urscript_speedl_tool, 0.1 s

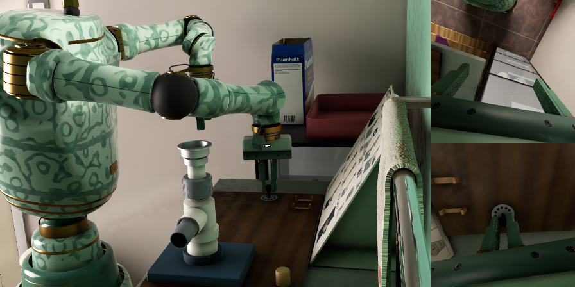R 97 469 1320, 0 100 0, -100 0 8, 13. L -54 360 1588, 0 100 0, 14 0 99, 110. Base. Camera 514, -2 26 97, 100 6 0

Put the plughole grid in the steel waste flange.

speedl(in_tool([0.032, 0.012, -0.077, 0.00, 0.00, 0.00]), a=5) # right
rq_move(236) # right
speedl(in_tool([0.000, 0.000, 0.000, 0.00, 0.00, 0.00]), a=5) # left
rq_move(0) # left
set_base([0.000, 0.000, 0.00])
